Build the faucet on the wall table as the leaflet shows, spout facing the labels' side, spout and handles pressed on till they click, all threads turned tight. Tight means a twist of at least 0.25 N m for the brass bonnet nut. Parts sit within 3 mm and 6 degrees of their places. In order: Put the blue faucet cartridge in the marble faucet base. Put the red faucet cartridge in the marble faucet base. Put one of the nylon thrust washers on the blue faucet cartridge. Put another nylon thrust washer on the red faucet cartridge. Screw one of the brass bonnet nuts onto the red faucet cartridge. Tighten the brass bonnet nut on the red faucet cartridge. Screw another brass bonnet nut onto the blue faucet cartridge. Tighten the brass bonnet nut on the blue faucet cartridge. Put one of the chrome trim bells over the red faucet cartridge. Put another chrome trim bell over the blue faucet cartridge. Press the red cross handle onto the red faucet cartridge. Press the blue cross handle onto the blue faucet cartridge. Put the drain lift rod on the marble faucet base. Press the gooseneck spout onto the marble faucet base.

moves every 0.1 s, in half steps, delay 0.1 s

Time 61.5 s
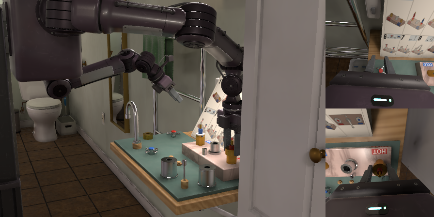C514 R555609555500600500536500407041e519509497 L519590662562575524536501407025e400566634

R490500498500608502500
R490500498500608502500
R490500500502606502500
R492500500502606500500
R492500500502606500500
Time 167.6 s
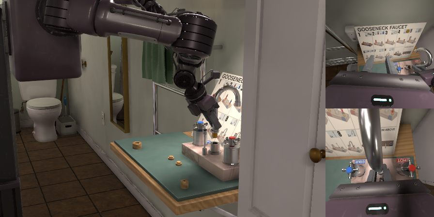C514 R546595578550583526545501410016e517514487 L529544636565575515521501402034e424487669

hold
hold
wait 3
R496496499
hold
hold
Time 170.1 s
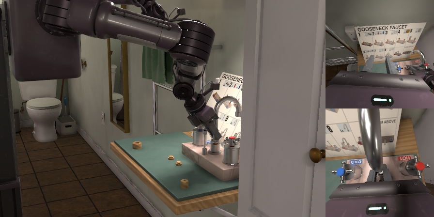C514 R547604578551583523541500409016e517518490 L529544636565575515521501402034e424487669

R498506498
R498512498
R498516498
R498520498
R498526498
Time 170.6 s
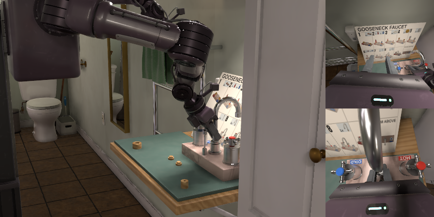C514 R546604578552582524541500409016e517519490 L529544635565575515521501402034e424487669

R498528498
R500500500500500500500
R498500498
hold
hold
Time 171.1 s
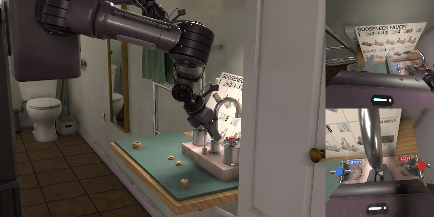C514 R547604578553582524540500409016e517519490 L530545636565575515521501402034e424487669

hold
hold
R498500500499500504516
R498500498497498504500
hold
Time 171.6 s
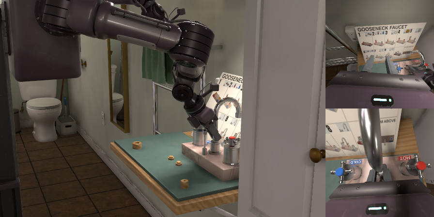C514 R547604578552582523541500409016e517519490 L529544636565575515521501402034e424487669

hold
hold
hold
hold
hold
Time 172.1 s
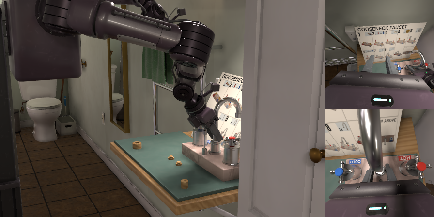C514 R547604578551583523541500409032e517519490 L529544636565575515521501402034e424487669

R485480493500500500507
R470458486500500500523
R455434481
R442420474500500500519
R431424468
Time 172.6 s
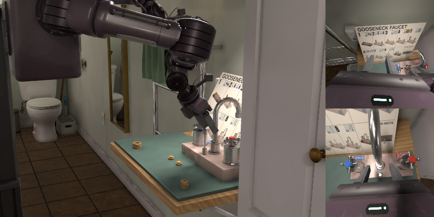C514 R539594575551583523541500409062e517516487 L529544636565575515521501402034e424487669

R426440464500502500511e506468501
R439460471e507458514
R457478481e507464516
R476492489e504480511
hold
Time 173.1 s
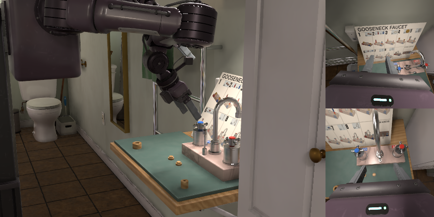C514 R524581568552582524541500409080e518508486 L529544636565575515521501402034e424487669

hold
hold
hold
hold
hold
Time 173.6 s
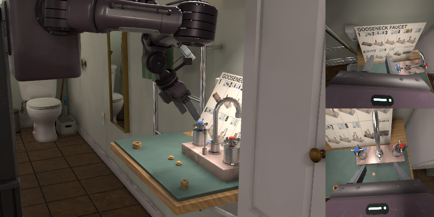C514 R524582568551583523541500409080e518507487 L529544636565575515521501402034e424487669

hold
hold
hold
hold
hold
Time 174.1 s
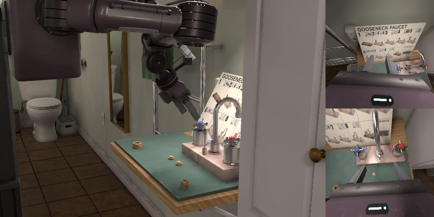C514 R524582568551583523541500409080e519507487 L529544636565575515521501402034e424487669

done
